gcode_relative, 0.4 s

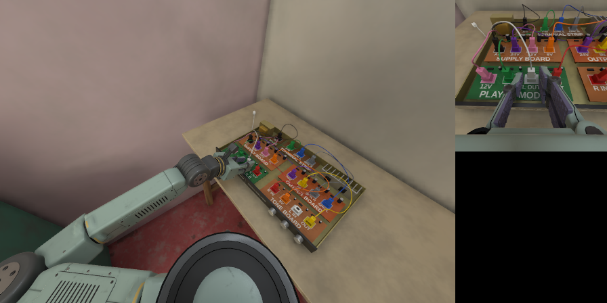R 624 -65 47, 53 -64 -55, -78 -63 -2, 30. Base. Camera 235 0 548, 67 0 -75, 0 -100 0

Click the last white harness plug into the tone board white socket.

G91 G1 X-7.2 Y10.5 Z30.9 A5.5 B4.8 C0.1 S30.0
